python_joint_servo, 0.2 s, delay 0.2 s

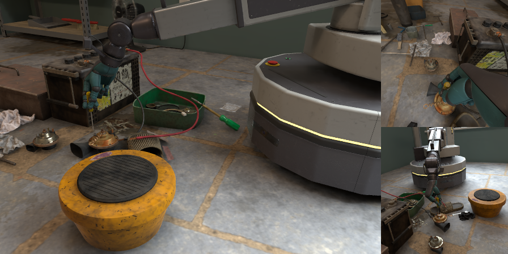R joints 18 77 191 -2 -50 62, 774 -206 159, 25 45 -86, 36 -86 -35, 0, tips 17 48 121, 27 60 122, 5 35 115, -8 29 69, -17 31 61. Torso joints 16. Camera 793 685 517, -31 -84 -45, -94 34 3
arm.servo_j([0.318, 1.342, 0.191, -0.028, -0.881, 1.077])
arm.gripper.move(0.000)
arm.move_thumb(0.017, 0.048, 0.121)
arm.move_index(0.027, 0.060, 0.122)
arm.move_middle(0.005, 0.035, 0.115)
arm.move_ring(-0.008, 0.029, 0.069)
arm.move_little(-0.017, 0.031, 0.061)
torso.move(0.016)

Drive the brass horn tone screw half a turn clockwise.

arm.servo_j([0.360, 1.347, 0.202, 0.157, -0.906, 0.634])
arm.move_thumb(0.015, 0.050, 0.119)
arm.move_index(0.023, 0.049, 0.119)
arm.move_middle(0.005, 0.044, 0.120)
arm.move_ring(-0.008, 0.029, 0.068)
arm.move_little(-0.016, 0.031, 0.062)
